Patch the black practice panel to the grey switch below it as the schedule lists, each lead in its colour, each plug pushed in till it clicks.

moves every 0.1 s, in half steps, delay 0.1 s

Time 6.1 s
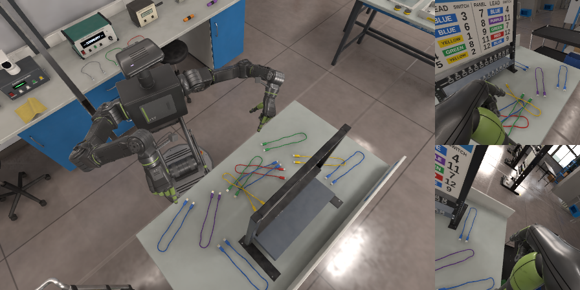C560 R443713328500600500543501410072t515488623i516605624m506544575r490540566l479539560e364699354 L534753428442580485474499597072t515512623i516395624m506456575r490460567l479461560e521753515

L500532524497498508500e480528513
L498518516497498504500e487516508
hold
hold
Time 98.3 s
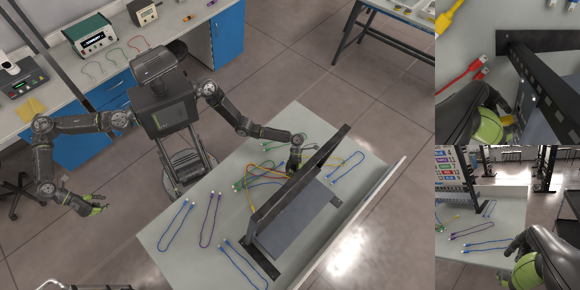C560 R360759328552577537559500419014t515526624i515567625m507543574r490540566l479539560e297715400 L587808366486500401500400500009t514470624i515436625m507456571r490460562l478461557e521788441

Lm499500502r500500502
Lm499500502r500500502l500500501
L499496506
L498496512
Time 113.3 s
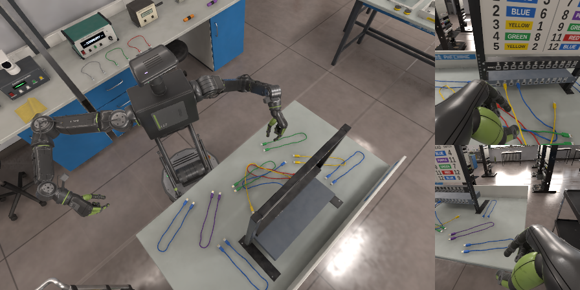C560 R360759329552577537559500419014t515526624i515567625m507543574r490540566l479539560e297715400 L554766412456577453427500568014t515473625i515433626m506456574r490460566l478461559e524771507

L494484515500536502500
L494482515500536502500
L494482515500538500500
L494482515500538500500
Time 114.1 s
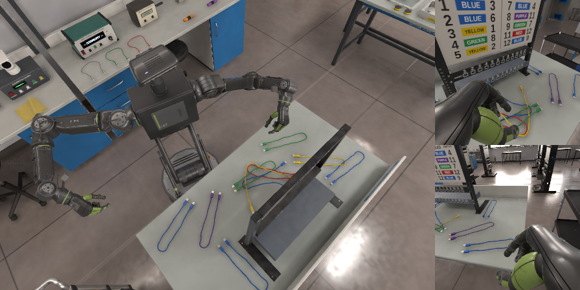C560 R360759329552577537558500419014t515526624i515567625m507543574r490540566l479539560e297715400 L550759420439577481470500595014t515473625i515433626m506456574r490460566l478461559e534762503

hold
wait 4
L500500498
hold
L500500498
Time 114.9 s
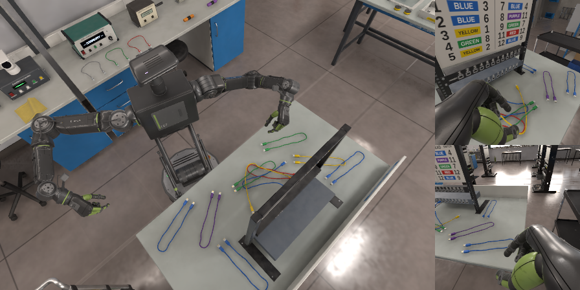C560 R360759329552577537559500419014t515526624i515567625m507543574r490540566l479539560e297715400 L550759420438577482473500596014t515473625i515433626m506456574r490460566l478461559e534761502

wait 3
R502498500
R506498499500498500500
R510496498500494502500
R516494498499492504500
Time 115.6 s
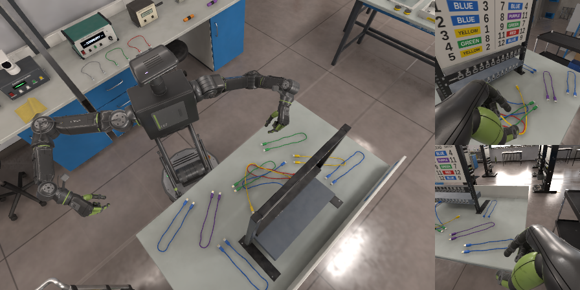C560 R361759329551577538560500420014t515526624i515567625m507543574r490540566l479539560e298716399 L550759420438577482473500596014t515473625i515433626m506456574r490460566l478461559e534761502

R522494499499490504500e505496483
R527492498499488504500e508494475
R531492499499486504500e508500471
R535492499499484506500e509508467
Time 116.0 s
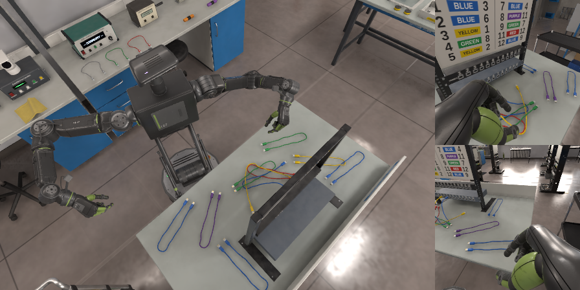C560 R367757328545579542567502426014t515526624i515567625m507543574r490540566l479539560e299716394 L550759420438577482473500596014t515473625i515433626m506456574r490460566l478461559e534761502

R538490500499484506500e509510467
R540490500497484504500e512512463
R542492502498482502500e511516465
R542492502498482502500e514522462
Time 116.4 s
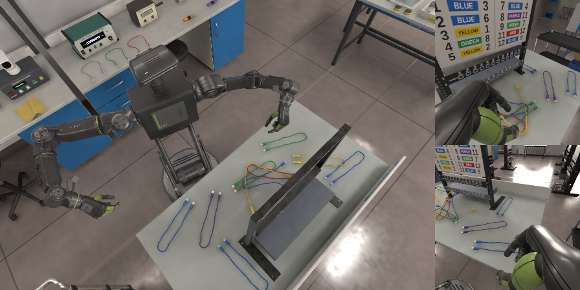C560 R375756329537581546576503435014t515526624i515567625m507543574r490540566l479539560e301718386 L550759420438577482473500596014t515473625i515433626m506456574r490460566l478461559e534761502

R538492504498484502500e514528464
R536492503498486500500e513534468
R532492503498488498500e512540472
R526494504498490498500
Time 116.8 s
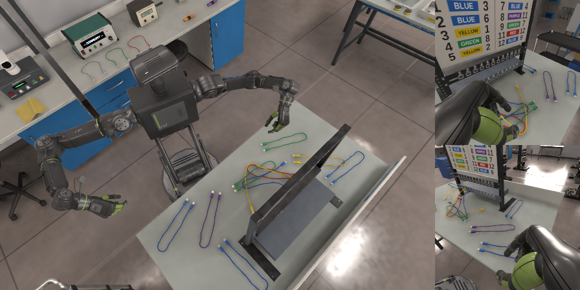C560 R383754329531582549583502444014t515526624i515567625m507543574r490540566l479539560e304726379 L550759420438577482473500596014t515473625i515433626m506456574r490460566l478461559e534761502

R518494503498494498500e511544479 Le500500500
R512494502499496496500e510548485
R504500501501500494500e507554493
R494496497499504494500e506554499
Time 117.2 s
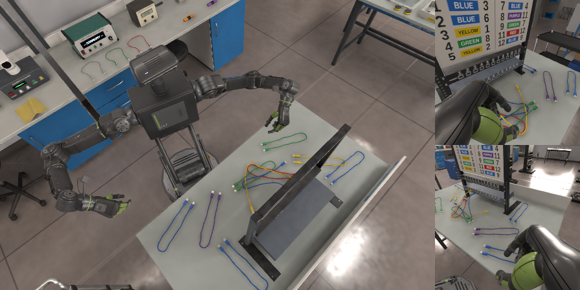C560 R386754330532581549584500446014t515526624i515567625m507543574r490540566l479539560e306735375 L550759420438577483473500596014t515473625i515433626m506456574r490460566l478461559e534761502

R484498496501506496500e505556505
R478502497501510496500
R472504496501512496500
R464504497503514496500
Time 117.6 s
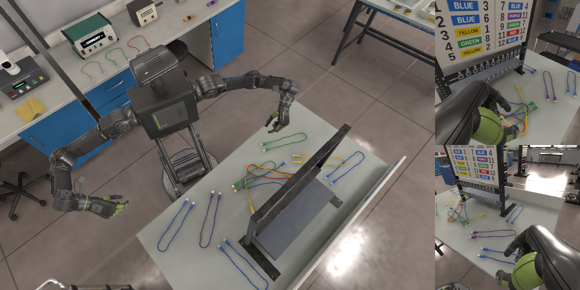C560 R382754329538580547580497440014t515526624i515567625m507543574r490540566l479539560e307747378 L550759420438577482473500596014t515473625i515433626m506456574r490460566l478461559e534761502

R458506498503516496500e498540526
R456508499502518498500e496534530
R456508499502518498500e496530530
R455508501504518501500e496526528
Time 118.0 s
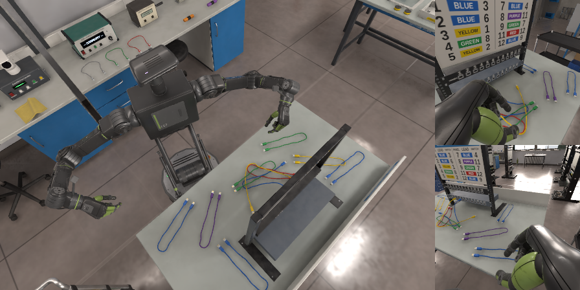C560 R373756328546578543571496430014t515526624i515567625m507543574r490540566l479539560e306755384 L550759420438577482473500596014t515473625i515433626m506456574r490460566l478461559e534761502

R455508501504516501500e496522528
R459508502504514501500e496518526
R463508503504514503500e496514524
R469506503502512502500e497510520
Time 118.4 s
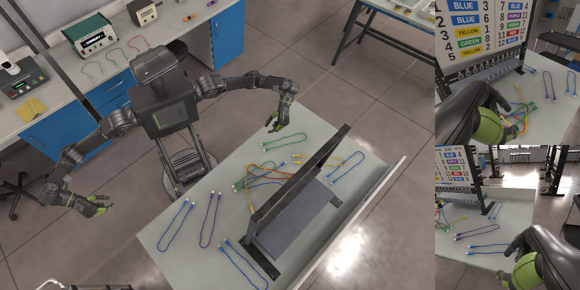C560 R364758328551577539562499422014t515526624i515567625m507543574r490540566l479539560e306760390 L550759420438577482473500596014t515473625i515433626m506456574r490460566l478461559e534761502

R475504504502508500500e498508516
R483502504502506500500
R492500501
hold
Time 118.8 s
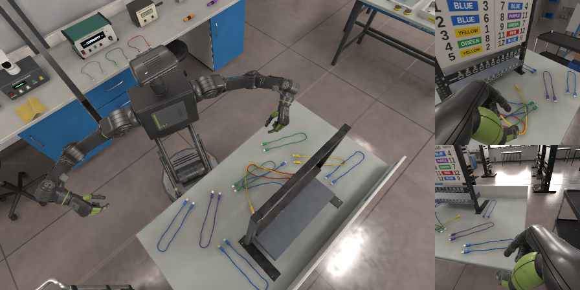C560 R360759329552576538558500419014t515526624i515567625m507543574r490540566l479539560e305761392 L550759420438577482473500596014t515473625i515433626m506456574r490460566l478461559e534761502

R500498500
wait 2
B500501501
B503505508
B509513521
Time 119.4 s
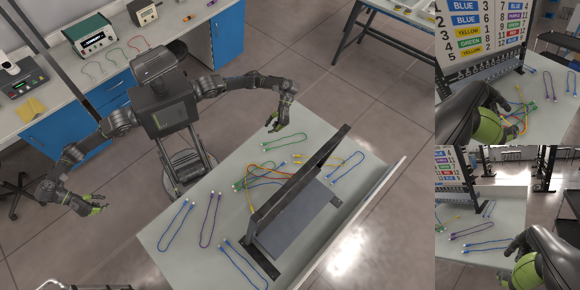C560 R360759329552576538559500419014t515526624i515567625m507543574r490540566l479539560e307761391 L550759420438577482473500596014t515473625i515433626m506456574r490460566l478461559e535761503

B515522535
R512498498 B519530548
B523536558
B525542566
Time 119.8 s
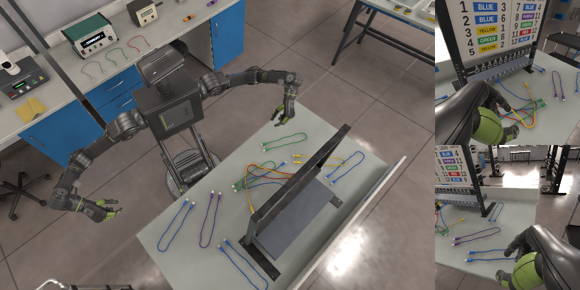C560 R387759321548576544568500427014t515526624i515567625m507543574r490540566l479539560e330761375 L565759434441577475461500592014t515473625i515433626m506456574r490460566l478461560e541761517

B527545572
B528547575
B528547574
B527545571
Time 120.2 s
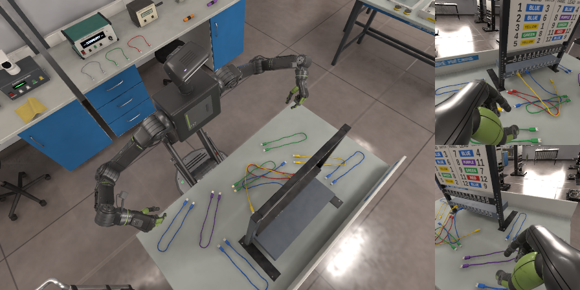C560 R438759316537576553582500443014t515526624i515567625m507543574r490540566l479539560e371761356 L588759465447577463442500582014t515473625i515433626m506456574r490460566l478461559e546761541

B524541565
B521535556
B518528545
B513520533
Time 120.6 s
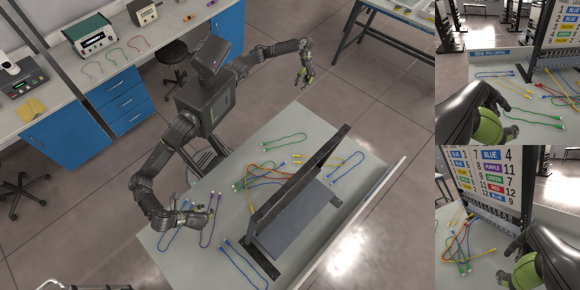C560 R483758321526577559591500459014t515526624i515567625m507543574r490540566l479539560e406761348 L602759495455576454428500570014t515473625i515433626m506456574r490460566l478461559e546761560

B508512520
hold
hold
hold
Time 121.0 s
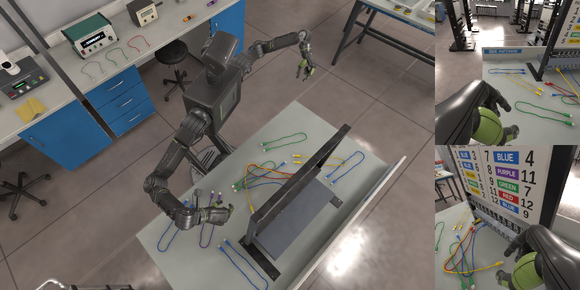C560 R494759324523577560593500464014t515526624i515567625m507543574r490540566l479539560e413761347 L604759503457576452425500566014t515473625i515433626m506456574r490460566l478461559e546761564

hold
hold
hold
hold
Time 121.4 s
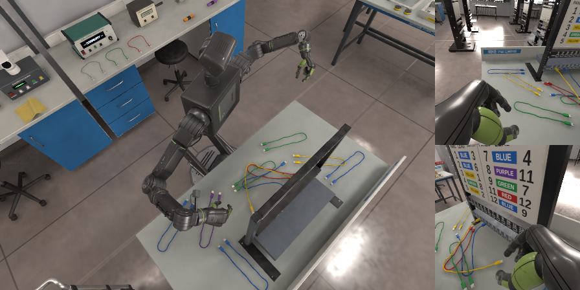C560 R493759323524576560593500464014t515526624i515567625m507543574r490540566l479539560e413761347 L604759503457577452425500566014t515473625i515433626m506456574r490460566l478461559e546761564

hold
hold
R509504507500504500500
R524512516500508500500
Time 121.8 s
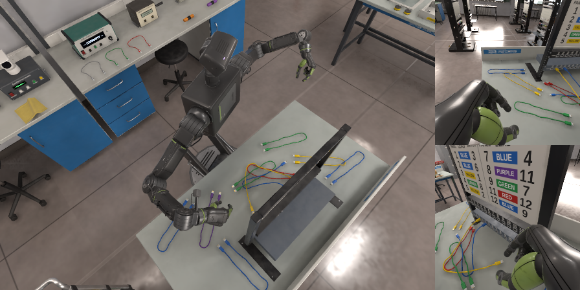C560 R494759324524577560593500463014t515526624i515567625m507543574r490540566l479539560e413762348 L604759503457577452425500566014t515473625i515433626m506456574r490460566l478461559e546761564

R544526531500516500500
R560538543500524500500
R569546553500532500500
R573548555498534500500
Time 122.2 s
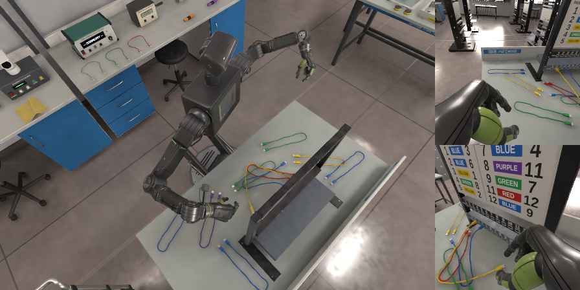C560 R504765331531576556587500451014t515526624i515567625m507543574r490540566l479539560e412767352 L604759503457577452425500566014t515473625i515433626m506456574r490460566l478461559e546761564

R572548557498534500500
R572548557500536500500
R573550555500536500500
R573550555498536500500
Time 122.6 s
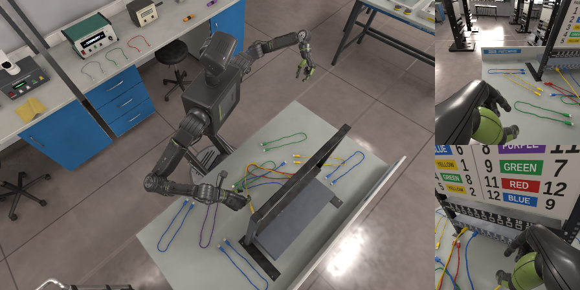C560 R521776343544577547572501431014t515526624i515567625m507543574r490540566l479539560e413768352 L604759503457577452425500566014t515473625i515433626m506456574r490460566l478461559e546761564

R573548555498536498500e558546491
R573548555498536498500e583582511
R574548558498536498500e604602534
R574546558498534500500e613604556
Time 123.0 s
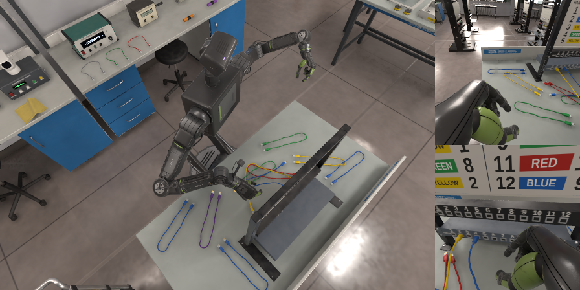C560 R537787355555577534552500415014t515526624i515567625m507543574r490540566l479539560e430783354 L604759503457577452425500566014t515473625i515433626m506456574r490460566l478461559e546761564

R572548557500534500500e614596574
R572548557500534500500e608580585
R570544557498534500500e602562588
R569536555498532500500e596544585
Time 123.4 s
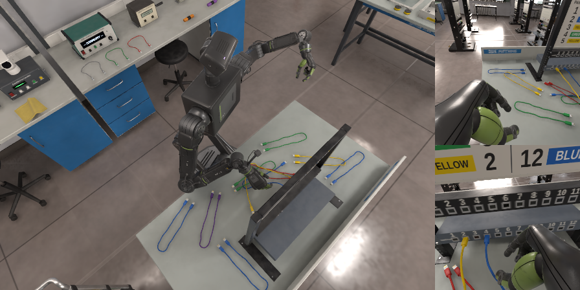C560 R554798367562576519529501404014t515526624i515567625m507543574r490540566l479539560e453801371 L604759503457577452425500566014t515473625i515433626m506456574r490460566l478461559e546761564

R565524550498528500500e592528577
R564510548500524500500e591510552
R564502548500524500500e594498536
R562498548500524500500e593492542
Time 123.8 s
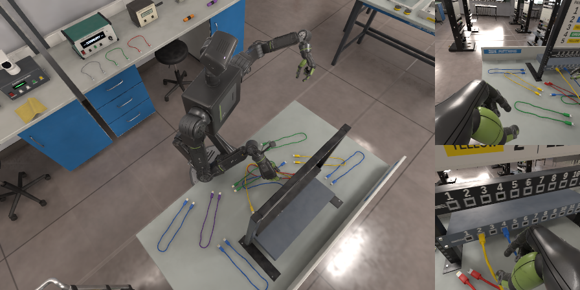C560 R569802378564577506509500400014t515526624i515567625m507543574r490540566l479539560e473804383 L604759503457577452425500566014t515473625i515433626m506456574r490460566l478461559e546761564

R560500547500522500500e581490553
R554508545500518500500e567488551
R541530535500514500500e547486523
R531550525500512500500e531486497
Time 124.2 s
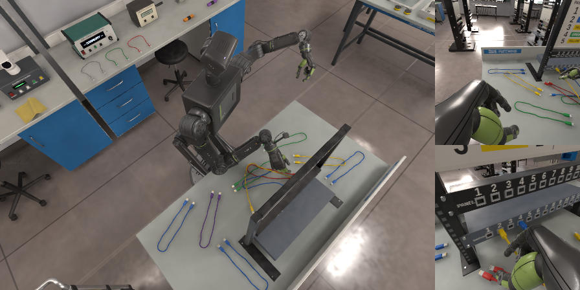C560 R582804387564577496494500400014t515526624i515567625m507543574r490540566l479539560e488802392 L604759503457577452425500566014t515473625i515433626m506456574r490460566l478461559e546761564

R522562515500510500500e520490489
R515564510500506500500e510496501
R509548507500504500500e505500505
R505530507e506498501
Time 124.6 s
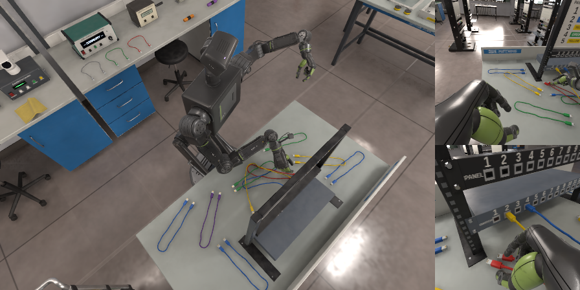C560 R586817390563577491487500401014t515526624i515567625m507543574r490540566l479539560e491800391 L604759503457577452425500566014t515473625i515433626m506456574r490460566l478461559e546761564

R501512504e504498499
hold
hold
R496498497
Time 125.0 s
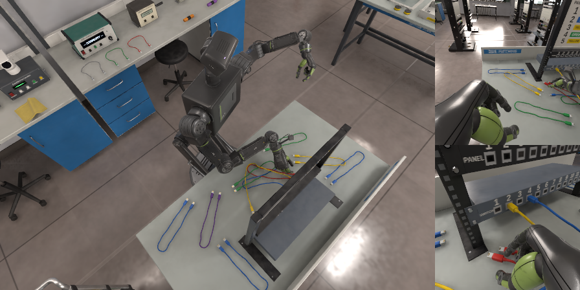C560 R587820391563577491486500401014t515526624i515567625m507543574r490540566l479539560e491800391 L604759503457577452425500566014t515473625i515433626m506456574r490460566l478461559e546761564

hold
hold
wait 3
R503504490
R513510482500502498500
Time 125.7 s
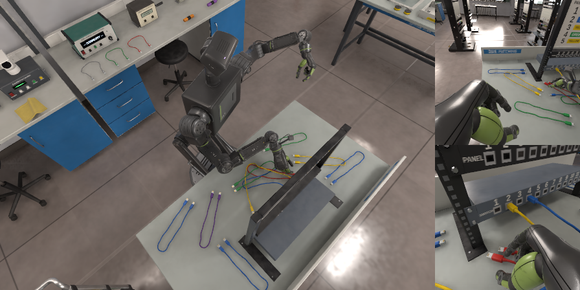C560 R587820391563577491486500401014t515526624i515567625m507543574r490540566l479539560e491800391 L604759503457577452425500566014t515473625i515433626m506456574r490460566l478461559e546761564

R520518473
R523522469500502500500
R516524476
R505522491
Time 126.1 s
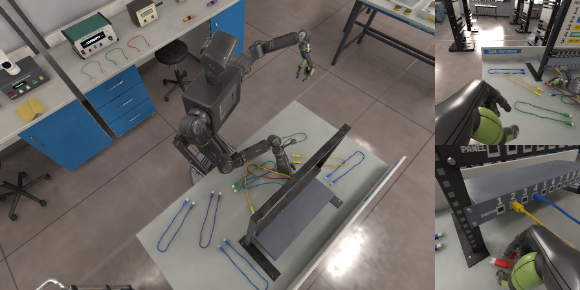C560 R592825385563577490485500401014t515526624i515567625m507543574r490540566l479539560e493799390 L604759503457577452425500566014t515473625i515433626m506456574r490460566l478461559e546761564

R498520498
R496522499
R496522499i498503501
hold
